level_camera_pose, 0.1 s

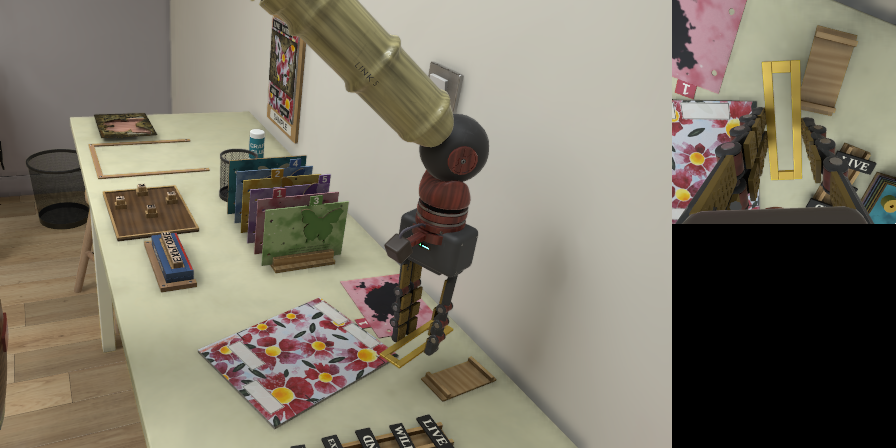R 175 518 688, 2 100 0, 72 -1 -69, 35. Camera 596, 5 46 89, 99 -11 0
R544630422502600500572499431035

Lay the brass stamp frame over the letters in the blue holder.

R527627426500600500582500443030
